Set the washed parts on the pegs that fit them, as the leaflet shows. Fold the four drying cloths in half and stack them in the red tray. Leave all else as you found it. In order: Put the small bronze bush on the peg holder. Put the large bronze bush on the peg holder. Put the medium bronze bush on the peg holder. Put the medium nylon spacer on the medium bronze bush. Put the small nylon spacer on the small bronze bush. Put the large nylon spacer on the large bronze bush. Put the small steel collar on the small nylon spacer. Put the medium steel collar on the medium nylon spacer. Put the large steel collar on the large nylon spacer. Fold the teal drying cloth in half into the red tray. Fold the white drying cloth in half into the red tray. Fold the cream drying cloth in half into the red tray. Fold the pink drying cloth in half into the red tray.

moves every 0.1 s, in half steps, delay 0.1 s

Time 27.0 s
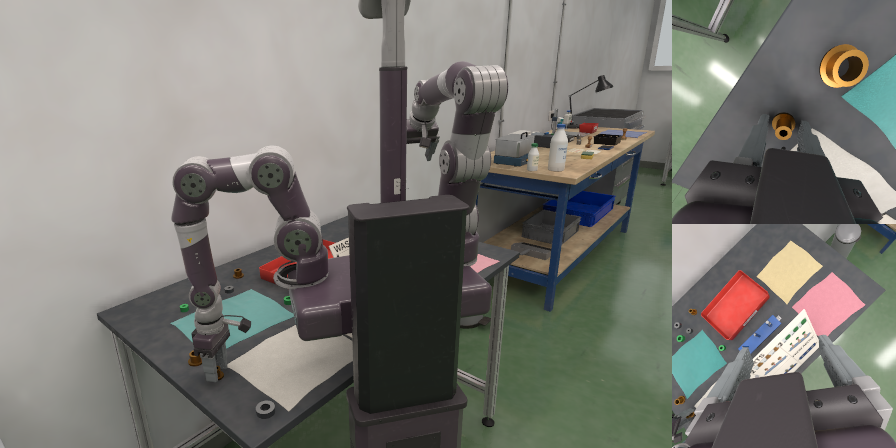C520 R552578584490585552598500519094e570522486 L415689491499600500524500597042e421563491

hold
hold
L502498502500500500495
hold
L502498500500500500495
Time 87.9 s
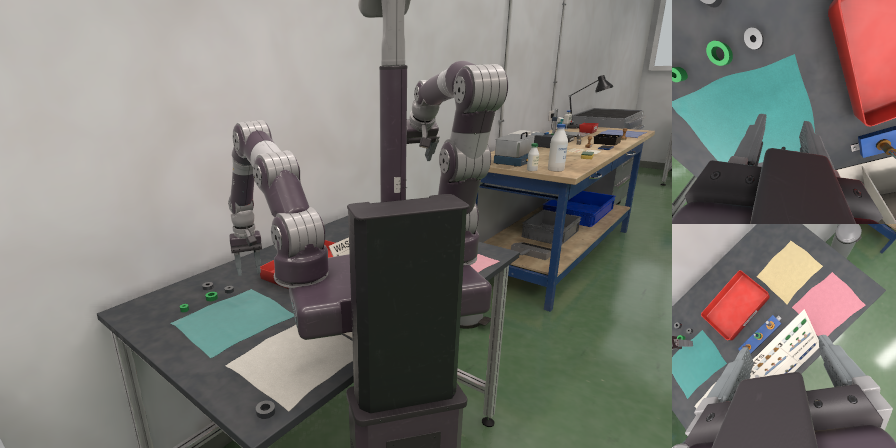C520 R552578584490585552598500519094e570521486 L420665585500600500597500525049e442552549

L409506485500476502500
L409506485502476502500
L407506485500476502500
L407506485500476502500
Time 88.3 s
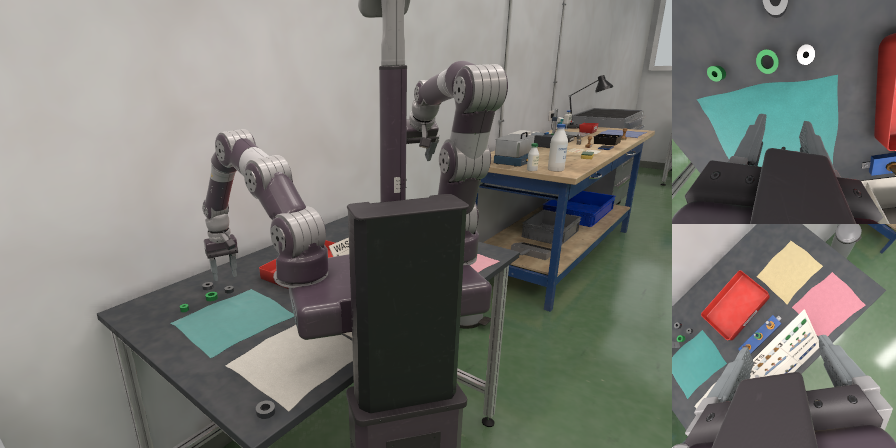C520 R551578584490585552598500519094e570521486 L401666582500600500591500541049e431557546

L407508485500476502500
L409510485500476502500
L411512485500476502500
L413518485502474502500
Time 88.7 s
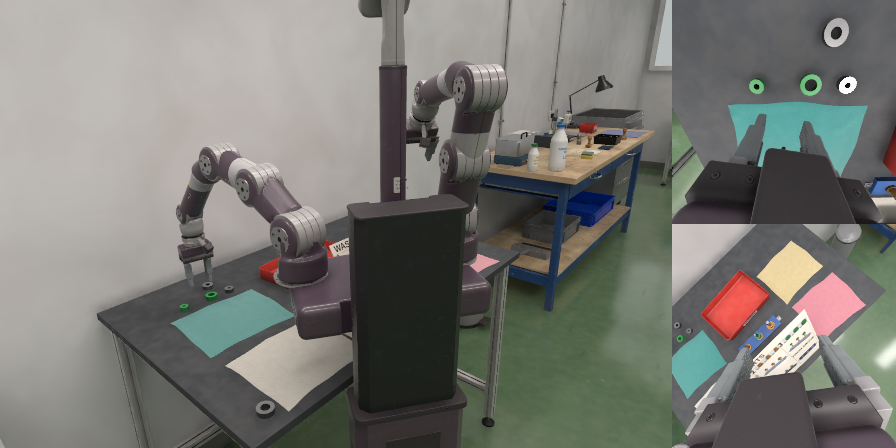C520 R551578584490585552598500519094e570521486 L382668579500600500583500556049e421565543

L431530488502482502500
L455538491500490502500
L478534497
L494524499
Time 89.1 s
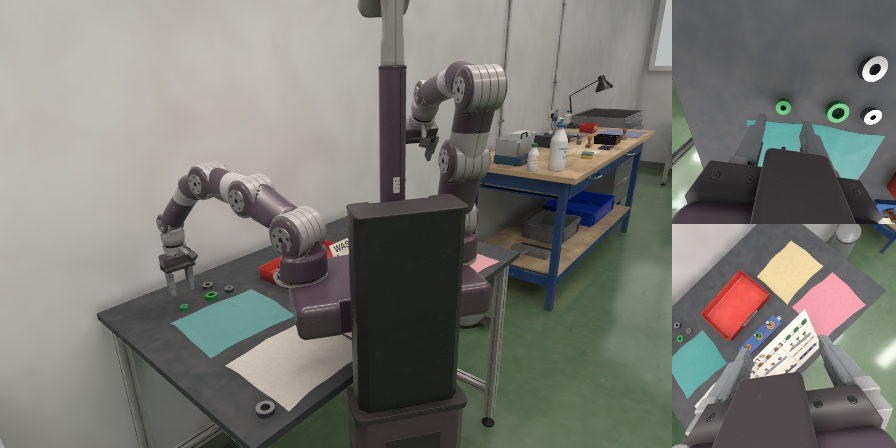C520 R551578584490585552598500519094e570521486 L369675576500600500576500565049e413576541

L502512500
hold
L502498498502500500500
hold
